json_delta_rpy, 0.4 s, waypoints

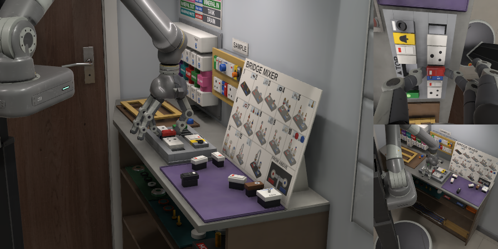R 379 320 70, -2 -3 -100, -76 -65 4, 39, tips 0 -32 175, 30 94 176, 0 30 177, -30 101 174. Base. Camera 1068 -1284 633, -35 89 -30, 93 36 0

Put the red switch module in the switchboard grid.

{"arm": {"position": {"x": -1.1, "y": -0.1, "z": -11.0}, "grip": 0.15, "thumb": {"thumb_x": 0.0, "thumb_y": 18.5, "thumb_z": -5.5}, "index": {"index_x": 0.0, "index_y": -0.1, "index_z": 0.1}, "middle": {"middle_x": 0.0, "middle_y": -27.6, "middle_z": -9.8}, "ring": {"ring_x": 0.0, "ring_y": -0.4, "ring_z": 0.2}}, "base": {"forward": -0.1, "left": 0.0, "turn_left": 0.0}}
